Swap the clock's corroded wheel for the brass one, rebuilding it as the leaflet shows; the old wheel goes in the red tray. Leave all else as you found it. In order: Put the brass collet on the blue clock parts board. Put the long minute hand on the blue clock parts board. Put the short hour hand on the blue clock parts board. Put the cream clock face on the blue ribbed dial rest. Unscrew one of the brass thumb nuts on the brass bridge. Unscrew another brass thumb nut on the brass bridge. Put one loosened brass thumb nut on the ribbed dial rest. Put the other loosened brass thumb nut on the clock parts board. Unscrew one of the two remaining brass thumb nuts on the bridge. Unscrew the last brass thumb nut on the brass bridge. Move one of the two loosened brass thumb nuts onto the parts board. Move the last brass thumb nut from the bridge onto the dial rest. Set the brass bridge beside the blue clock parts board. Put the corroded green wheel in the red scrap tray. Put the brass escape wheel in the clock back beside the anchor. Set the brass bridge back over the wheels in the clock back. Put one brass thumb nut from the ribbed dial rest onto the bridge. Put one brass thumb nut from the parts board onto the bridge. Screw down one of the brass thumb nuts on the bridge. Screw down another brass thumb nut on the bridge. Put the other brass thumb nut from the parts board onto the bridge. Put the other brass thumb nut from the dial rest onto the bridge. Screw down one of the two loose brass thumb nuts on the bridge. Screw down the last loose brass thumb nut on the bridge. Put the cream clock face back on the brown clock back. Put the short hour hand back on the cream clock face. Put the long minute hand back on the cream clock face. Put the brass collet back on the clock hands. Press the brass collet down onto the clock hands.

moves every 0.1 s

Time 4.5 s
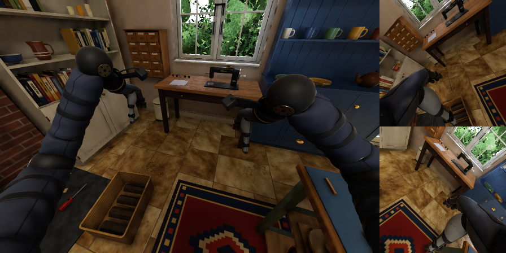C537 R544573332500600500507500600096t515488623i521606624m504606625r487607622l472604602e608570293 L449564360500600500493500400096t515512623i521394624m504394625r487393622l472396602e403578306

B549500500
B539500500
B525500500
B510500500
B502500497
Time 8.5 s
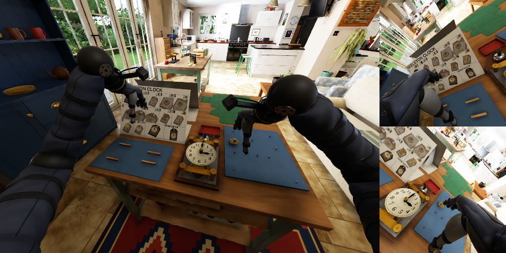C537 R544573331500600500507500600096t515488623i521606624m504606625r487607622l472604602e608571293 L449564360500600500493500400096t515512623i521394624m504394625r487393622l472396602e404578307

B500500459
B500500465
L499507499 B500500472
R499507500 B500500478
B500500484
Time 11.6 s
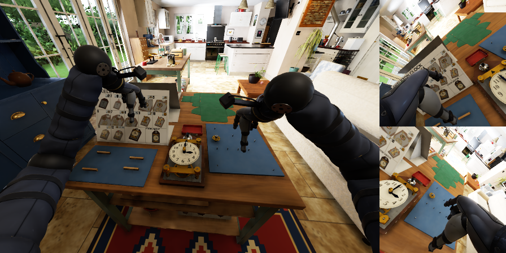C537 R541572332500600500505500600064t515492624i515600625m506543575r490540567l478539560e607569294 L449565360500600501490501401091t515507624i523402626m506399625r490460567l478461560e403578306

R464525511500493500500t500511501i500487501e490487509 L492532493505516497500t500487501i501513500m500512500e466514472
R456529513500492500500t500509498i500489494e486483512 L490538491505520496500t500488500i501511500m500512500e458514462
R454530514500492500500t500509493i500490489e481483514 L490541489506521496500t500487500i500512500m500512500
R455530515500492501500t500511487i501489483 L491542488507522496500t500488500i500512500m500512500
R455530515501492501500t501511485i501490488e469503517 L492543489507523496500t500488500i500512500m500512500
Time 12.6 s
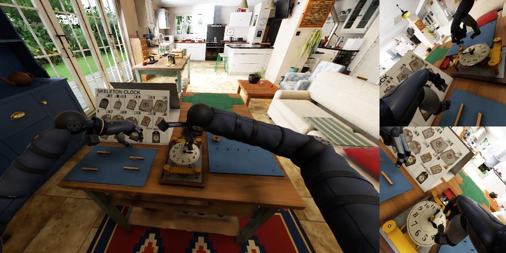C537 R497596347500600500477500597017t517524606i517568608m506543575r490540566l478539560e581567308 L441597351518597517429524434028t515476625i524433626m506431625r490460566l478461560e377595270

R486524504500496501500t500499500e490515501 L497519496502508499500t500494499i499504499m500505499r500499499
R495515502500498501500t500503500 L499513498501504499500t500498500i499500500m500501500
Rt500502500 Li500499500
Rt500503499i501496498m500500499r500500499l501500499
Rt501501500i500499500 Lr500500501
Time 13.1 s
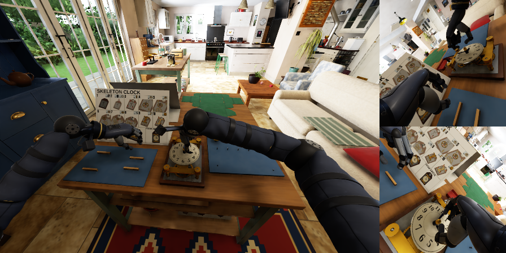C537 R494599348500600500474500597014t517526606i517566607m506543574r490540566l479539560e578571308 L440599350520596517426526438025t515473624i523433625m506433625r490459565l478461560e377596267

Ri500501500
hold
Rm500500501
hold
R500509500 L501509500
R500511500 L501511500
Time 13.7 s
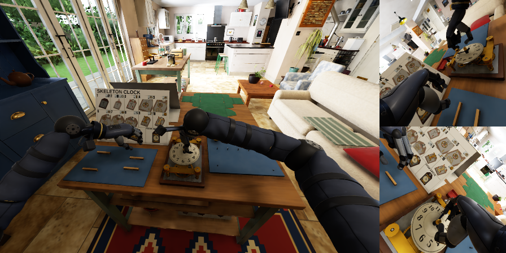C537 R494600348500600500474500597014t518526606i517567608m506543575r490540566l479539559e578572308 L440600350520597517426526438025t515473624i524433625m506433625r490459566l478461560e377596267

R501512500 L501512499
R501511500 L500511499
hold
R500508499
hold
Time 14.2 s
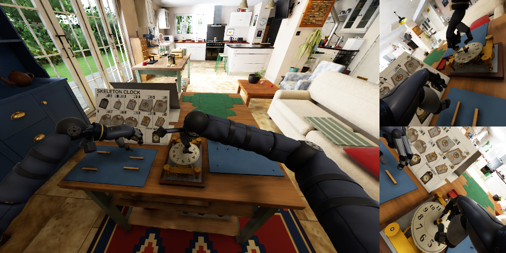C537 R494601348500600500474500597014t518526606i517567608m506543575r490540566l479539559e579572308 L440601350520597517426526438025t515473624i524433625m506433625r490459566l478461560e377597266

hold
R501513500
R501519500
R501520499
R500515500
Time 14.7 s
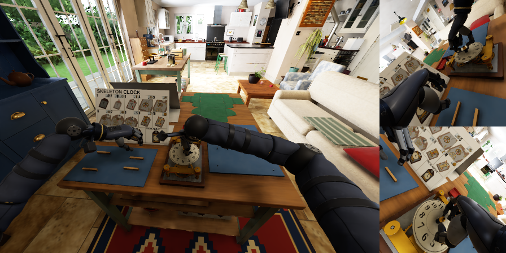C537 R495605348500600500474500597014t518526606i517567608m506543575r490540566l479539559e579575307 L440601350520597517426526438025t515473624i524433625m506433625r490459566l478461560e377597266

R500511500
hold
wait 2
Rt500505500i501495500
hold
Ri500495500
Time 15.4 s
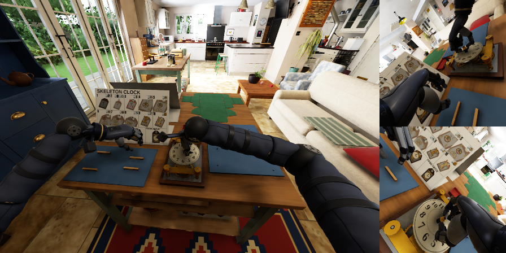C537 R495606348500600500475500597008t518530607i518564608m506543575r490540566l479539559e579575307 L440601350520597517426526438025t515473624i524433625m506433625r490459566l478461560e377597266

Rt500502500i500495500
Ri500495500
Rt500502500i501495500
Rt500503500
Rt500504500i500500499
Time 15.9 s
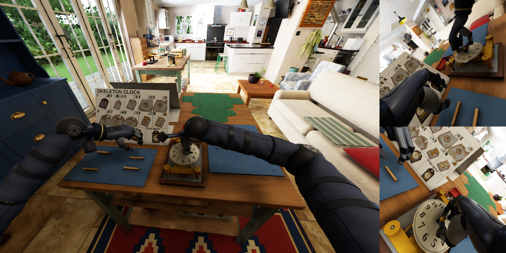C537 R495606348500600500474500597002t517534607i519558608m506543575r490540566l479539559e579575307 L440601350520597517426526438025t515473624i524433625m506433625r490459566l478461560e377597266

Rt501505497i501494497m500500498r500500499
Rt501511493i502488493m500500497r500500497l500500498
Rt502516490i503483490m500500497
Rm500500497r500500497l501500497
Rt502517490i504483490m500500497r500500497
Rm500500497l501500498
Rm500500497r500500497l500500498
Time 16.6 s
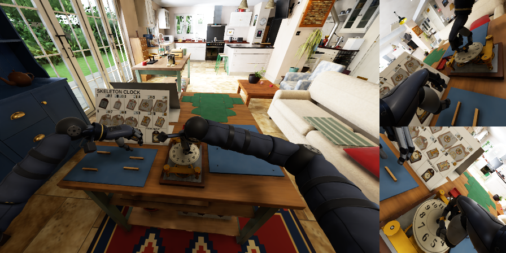C537 R495606348500600500474500597001t518534606i518557608m507543569r491540561l480539556e579575307 L440601350520597517426526438025t515473624i524433625m506433625r490459566l478461560e377597266

R500505499
R500504499t501516491i503484490m500500497r500501497l500500498
R500502499t501515491i503485490m500500497l500501498
Rt501514492i503486491m500500497r499501498
R499502500t501512493m500501498r499501499l500501499
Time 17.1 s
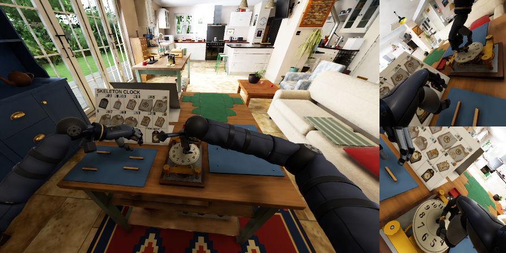C537 R495605348499600500474500597000t518535606i519557609m507543564r490541557l479540552e579575307 L440601350520597517426526438025t515473624i524433625m506433625r490459566l478461560e377597266

Rt501511494i502487492l500501499
Rt501511494m500501499r500501499
R501508500i503488492r500501499l500501499
R501506500t501510494r500501499
R500501500t501510495r500501499
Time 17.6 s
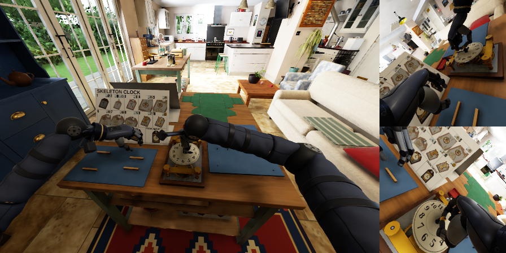C537 R495604348500600500474500597001t518534606i518557609m507545563r490542556l478541551e579574307 L440601350520597517426526438025t515473624i524433625m506433625r490459566l478461560e377597266

R505498500
R513499499
R526501499
R540504499 L501507500
R549507499e544499481
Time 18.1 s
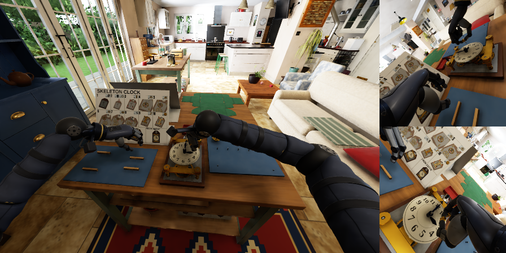C537 R502601347500600500475500597001t518534606i518557608m507545563r490543555l478542551e588573304 L440601350520597517426526438025t515473624i524433625m506433625r490459566l478461560e377597266

R553508498
R552511498
R551516499
R547526499
R541538499
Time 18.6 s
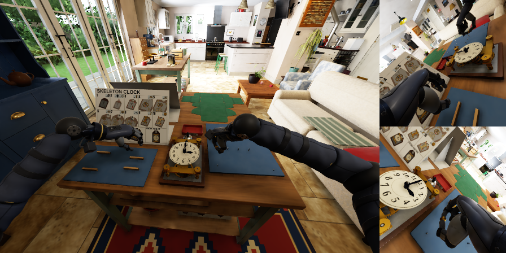C537 R532604347499600500475500597001t518534606i518557608m507545563r490543555l478542551e611575290 L440601350520596517426526438025t515473624i524433625m506433625r490459566l478461560e377597266

R530546499e522512474
R520550500e513513481
R512546500e507513487
R507538499
R503526500
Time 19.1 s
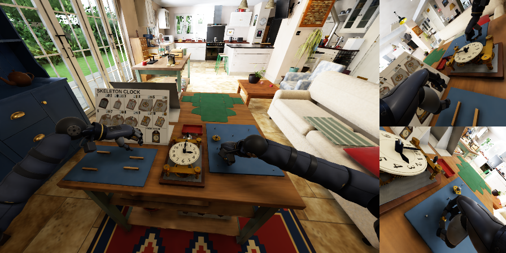C537 R542623346500600500474500597001t518534606i519557608m507545563r490543555l478542551e618582280 L440601350520597517426526438025t515473624i524433625m506433625r490459566l478461560e377597266

R501518500
R500512500
hold
hold
Rt501508497i502490494
Rt500503499i500497498
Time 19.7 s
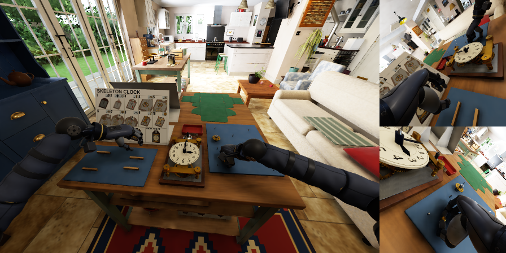C537 R543627346500600500474500597001t518534606i519557608m507545563r490543555l478542551e618583279 L440601350520597517426526438025t515473624i524433625m506433625r490459566l478461560e377597266

Rt500499500i500501500
Rt500498500i500502500
Rt500496501i500503500
Rt500495501i499504500
Rt500493500i499509500m500499505r500499504l500498504
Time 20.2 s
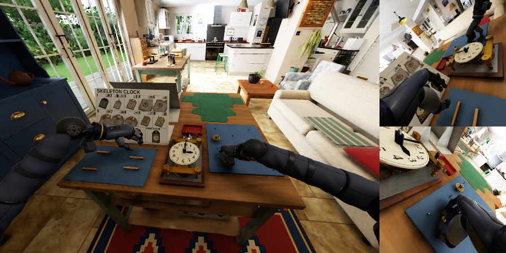C537 R543627346500600500475500597008t517530607i518560608m507545563r490543555l478542551e618583279 L440601350520597517426526438025t515473624i524433625m506433625r490459566l478461560e377597266

Rt500497499m500498507l500499503
Rm500499507r500498506l501498506
Ri500503500m500500506r500499503
Ri500502499l501499504
Rm500501503r500500502
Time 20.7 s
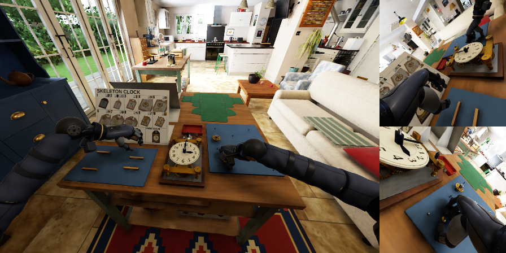C537 R543627346500600500475500597014t518527606i517569608m507543573r490541562l479539558e618583279 L440601350520597517426526438025t515473624i524433625m506433625r490459566l478461560e377597266

R500506500i500499500
R500503500r500500502l500500501
R500499500r500500502
R500496499i500499500r500500502
R499492499500498500500
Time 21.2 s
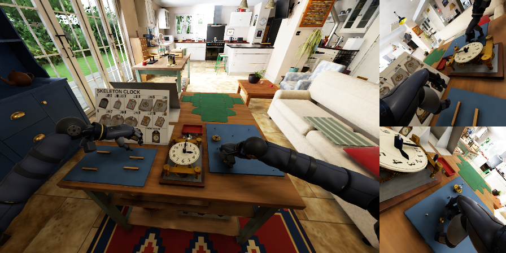C537 R543625346500600500475500597014t517527606i517568608m507544574r490540565l479539559e618582280 L440601350520597517426526438025t515473624i524433625m506433625r490459566l478461560e377597266

R496481500500489500500
R491470501500479500500
R483464501500470500500
R473465500500464500500
R462475501500462500500
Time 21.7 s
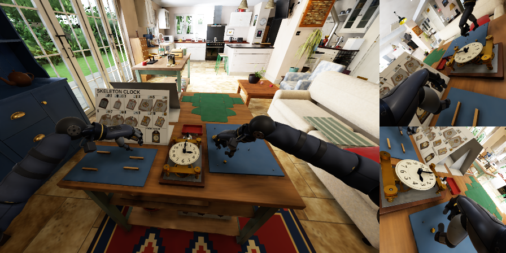C537 R535605347500600500438500578014t518527606i517567608m507544574r490540566l479539559e616574284 L440601350520597517426526438025t515473624i524433625m506433625r490459566l478461560e377597267

R453487502500462500500
R447499502500464500500e462496533
R445508501500466500500
R446512501500468500500
R449513501500470501500
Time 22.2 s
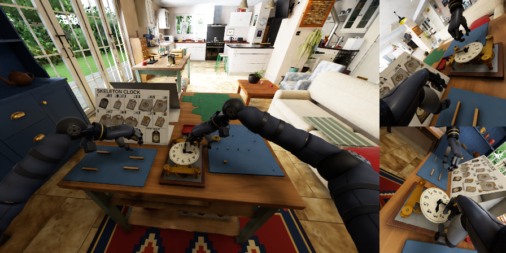C537 R508601347501600500403501524014t518527606i517567608m507544574r490540566l479539559e595573301 L440601350520597517426526438025t515473624i524433625m506433625r490459566l478461560e377597266

R458511501501476501500
R469510501501482500500
R483509500501490500500
R494508500500496500500
hold
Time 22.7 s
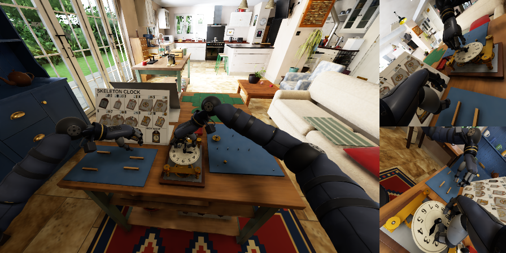C537 R494603348501600500400501496014t518527606i517567608m507544574r490541566l479539559e580574307 L440601350520597517426526438025t515473624i524433625m506433625r490459566l478461560e377597266

hold
hold
R500514500
R500520500
R500521500
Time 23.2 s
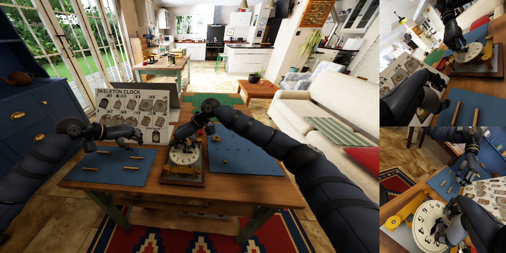C537 R494605348500600500400500496014t518527606i517567608m507544574r490541566l479539559e580575307 L440601350520597517426526438025t515473624i524433625m506433625r490459566l478461560e377597266

R500516500
R500512500
hold
hold
hold
Rt500505500i500495500
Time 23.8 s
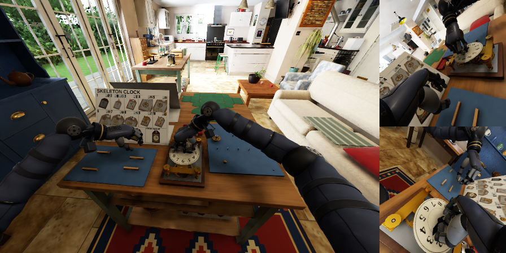C537 R494608348500600500400500496013t518527606i517567608m507544574r490540566l479539559e580577307 L440601350520597517426526438025t515473624i524433625m506433625r490459566l478461560e377597266

hold
Ri501495500
Ri501495500
Rt500497500i501495500
Rt500498500i500499500
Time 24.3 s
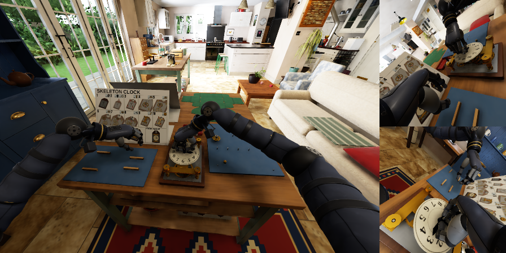C537 R494608348500600500400500496006t517530606i519559608m507544574r490541566l479539559e580577307 L440601350520597517426526438025t515473624i524433625m506433625r490459566l478461560e377597266

Rt500503498i500497497m500500499r500500499l500500499
R500507500t501511495i502491494m500500497r500500497l500500498
Rt502518492i503485491l501500497
Rm500500497r500500497
Rt502516492i503484491m500500497r500500497l501501497
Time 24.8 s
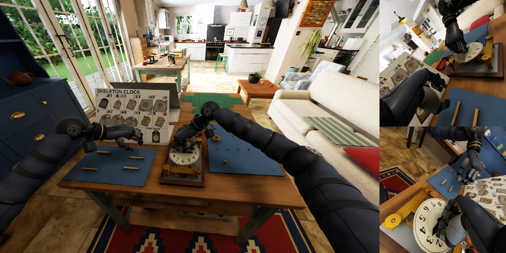C537 R494608348500600500400500496003t517533606i519558607m507544570r490540562l479539556e580577307 L440601350520597517426526438025t515473624i524433625m506433625r490459566l478461560e377597266

Rt502516491m500500497
Rm500500497r500500497l500500498
Rm500500497l500500498
Ri504483489m500500497r500501497l500500498
hold
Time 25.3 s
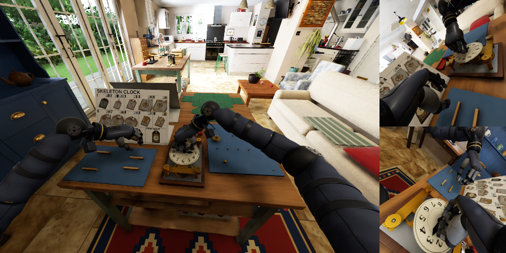C537 R494608348500600500400500495003t517533606i518558608m507544566r491541558l479540553e580577307 L440601350520597517426526438025t515473624i524433625m506433625r490459566l478461560e377597266

R500507500m500500497r499501498l500501499
R500506500
R500504500
R500502500m500501499r500502499l500501499
R500501500
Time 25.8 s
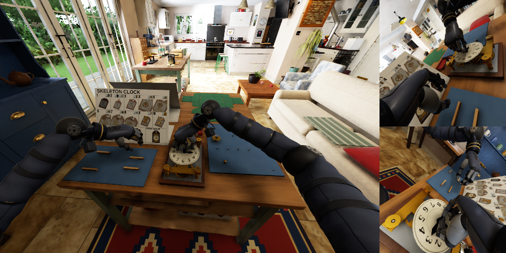C537 R494606348500600500400500496002t518534606i518558608m507545563r490543556l478541551e580576307 L440601350520597517426526438025t515473624i524433625m506433625r490459566l478461560e377597266

R500503499
R500504499
hold
hold
hold
R500503500
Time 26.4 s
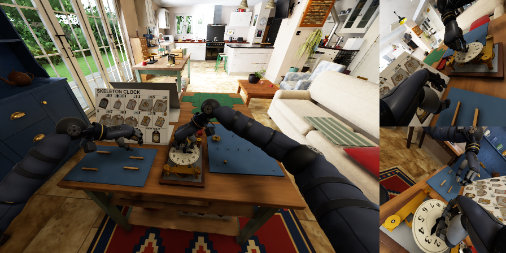C537 R494606348500600500400500496003t518534606i518558608m507545562r490543556l478541551e580576307 L440601350520597517426526438025t515473624i524433625m506433625r490459566l478461560e377597266

R500500500
R500498499
R502499499
R509500499e509494498
R520501499
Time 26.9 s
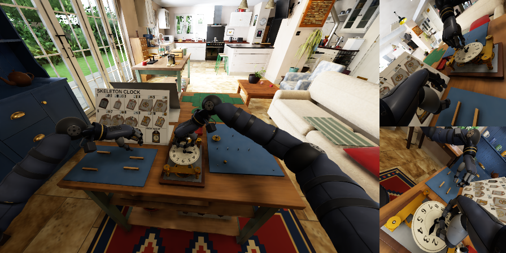C537 R495602348500600500400500496003t518534606i518558608m507545562r490543556l478541551e581573307 L440601350520597517426526438025t515473624i524433625m506433625r490459566l478461560e377597266

R535503497
R548505496
R554507495
R555508495e539502478
R555508495e537499477
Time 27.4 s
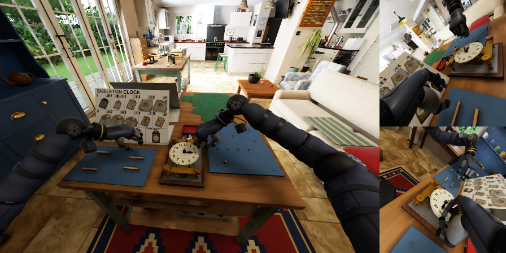C537 R519601346500600500400500496003t518534606i518558608m507545562r490543556l478541551e599574298 L440601350520597517426526438025t515473624i524433625m506433625r490459566l478461560e377597266

R555507495e534499476
R555507495e531498476
R555508495
R554513496
R552520496
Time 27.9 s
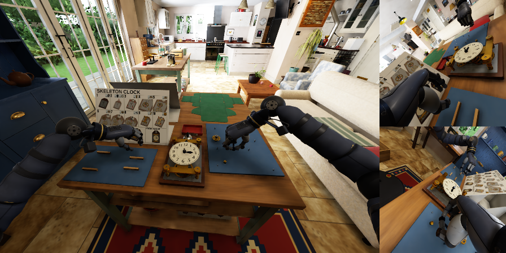C537 R546601343500600501400500496003t518534606i518558608m507545562r490543556l478541551e616574285 L440601350520597517426526438025t515473624i524433625m506433625r490459566l478461560e377597266

R547531496
R540541497
R530548498
R521550499e506510487
R513543499
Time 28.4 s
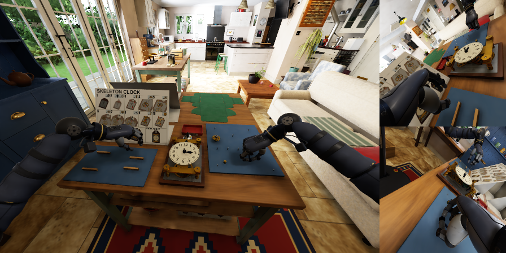C537 R568619342500600500400500496003t518534606i518558608m507545562r490543556l478541551e622579275 L440601350520597517426526438025t515473624i524433625m506433625r490459566l478461560e377597266

R508533499
R504522499t500515492i504483488
R501515500
hold
R499508500
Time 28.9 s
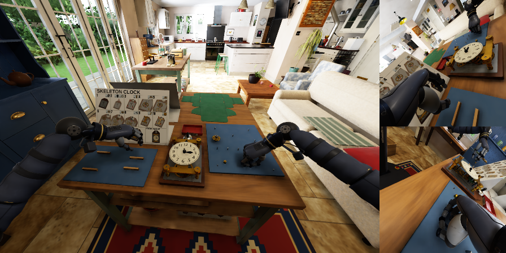C537 R570627341500600500400500496003t518534606i518558608m507545562r490543556l478541551e622582273 L440601350520597517426526438025t515473624i524433625m506433625r490459566l478461560e377597266

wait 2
Rt500512494i503487491
Rt500504498i501495497
Rt500499500i500501500
Rt500497500i500502500
Rt500496500i500503500
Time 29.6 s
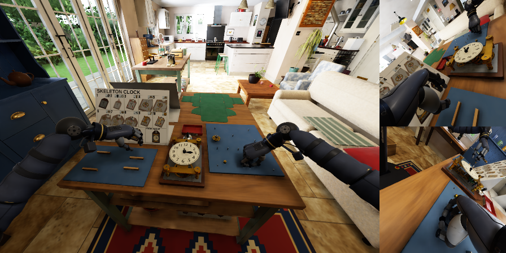C537 R570627341500600500400500496006t518531606i518560608m507545562r490543556l478541551e622582273 L440601350520597517426526438025t515473624i524433625m506433625r490459566l478461560e377597266

R500507500t500496500i500504500
Rt500495500i499507500m500499505r500498504l500500503
Rt499497500m500498507r500499503l500499503
Rm500498507r500498506l501498506
Rm499500506r500499504
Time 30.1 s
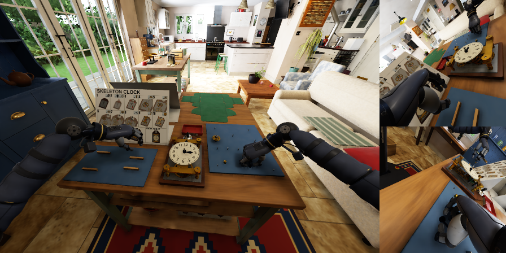C537 R570627341500600500400500496013t517526606i517567608m507543569r490541560l478540555e622582273 L440601350520597517426526438025t515473624i524433625m506433625r490459566l478461560e377597266

Rm499500505r500500504l500500503
Rr500500502l500500502
R500506500r500500502
R500503500r500500502
R500499500r500500502l500500501
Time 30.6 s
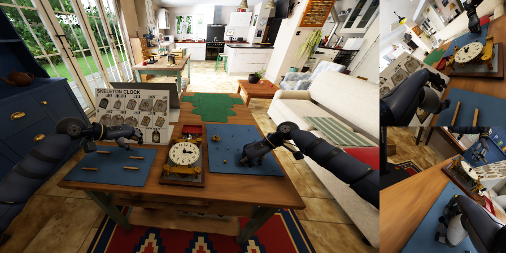C537 R570626341500600500400500496013t517526606i517567608m506543574r490541565l478539559e622581273 L440601350520597517426526438025t515473624i524433625m506433625r490459566l478461560e377597266

R500496500r500499501
R499492499500502500500
R494482500500510500500
R488471501500519500500
R478464502500527500500
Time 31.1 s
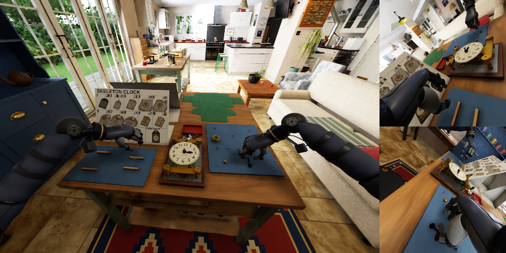C537 R567615342501600500401500510013t517526606i517567608m506543574r490540566l478539560e624578272 L440601350520597517426526438025t515473624i524433625m506433625r490459566l478461560e377597266

R469465502500532500500
R458474503500534500500e499485507
R451486503500534501500
R445497504500533501500
R443505504500531501500
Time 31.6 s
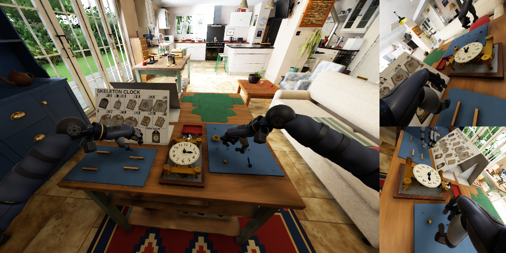C537 R542600344501600500427501569013t517526606i517567608m506543574r490540566l478539560e622572278 L440601350520597517426526438025t515473624i524433625m506433625r490459566l478461560e377597267

R443510504501530501500
R444511504501530500500
R444510504500530500500
R443510505500530500500
R444511505500529500500e437498537
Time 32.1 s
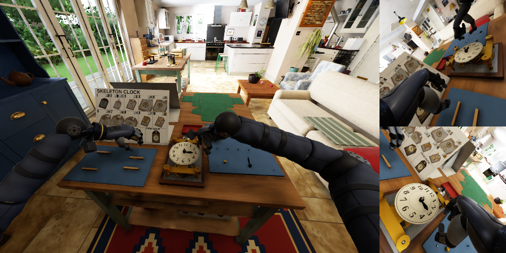C537 R512602346500600500473500596013t517526606i517567608m506543574r490540566l478539560e598573299 L440601350520597517426526438025t515473624i524433625m506433625r490459566l478461560e377597266

R448511504501527500500e435497530
R457509503501523500500e444498521
R468509501500517500500e456499513
R483509501500509500500
R494508501500504500500
